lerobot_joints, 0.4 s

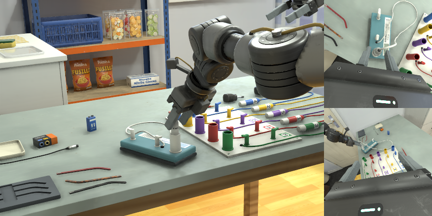R joints -38 71 75 132 -63 10 -81, 425 -460 329, 79 41 -46, 45 -89 -3, 110. L joints 79 -2 -78 62 -59 -29 -76, 682 -95 112, 48 -34 -81, -57 -82 0, 40. Torso joints 691. Camera 474 1003 490, 21 -93 -29, -98 -21 -4
{"right_j1.pos": -38.2, "right_j2.pos": 71.0, "right_j3.pos": 74.9, "right_j4.pos": 131.6, "right_j5.pos": -62.6, "right_j6.pos": 10.0, "right_j7.pos": -81.5, "right_grip.pos": 100, "left_j1.pos": 78.6, "left_j2.pos": -2.2, "left_j3.pos": -78.1, "left_j4.pos": 61.8, "left_j5.pos": -59.0, "left_j6.pos": -29.4, "left_j7.pos": -76.0, "left_grip.pos": 37, "t1.pos": 691.0}

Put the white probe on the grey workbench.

{"right_j1.pos": -38.2, "right_j2.pos": 71.0, "right_j3.pos": 74.9, "right_j4.pos": 131.6, "right_j5.pos": -62.6, "right_j6.pos": 10.0, "right_j7.pos": -81.5, "right_grip.pos": 100, "left_j1.pos": 78.2, "left_j2.pos": -2.8, "left_j3.pos": -78.6, "left_j4.pos": 60.2, "left_j5.pos": -57.5, "left_j6.pos": -29.0, "left_j7.pos": -77.2, "left_grip.pos": 37, "t1.pos": 691.0}
